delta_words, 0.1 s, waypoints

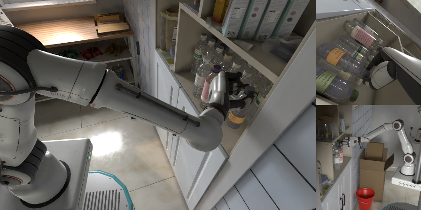R 319 406 457, 95 5 30, -30 0 95, 11, tips 23 43 176, 23 87 178, 10 64 89, -14 61 79, -31 60 73. Base. Camera 613, 1 73 69, 100 -1 0

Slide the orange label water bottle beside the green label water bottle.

R right 33 down 3 away 3 tipaway 0 close 11t501523492i503477492m500500500r500500500l501500501 B501500500
